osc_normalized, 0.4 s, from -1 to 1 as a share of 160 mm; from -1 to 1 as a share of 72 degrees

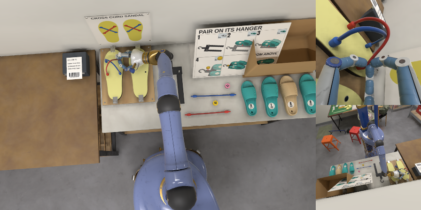R 751 39 817, 43 82 -37, 85 -24 46, 5, tips 0 -12 133, 10 7 133, -3 5 131. Base. Camera 230 20 2160, 16 -6 -98, -37 -93 -1

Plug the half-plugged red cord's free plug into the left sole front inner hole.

[0.002, 0.006, 0.056, 0.000, 0.000, 0.000, 1.00, 0.000, 0.007, 0.000, 0.000, 0.000, 0.000, 0.007, -0.004, -0.005, 0.000, 0.000, 0.000]
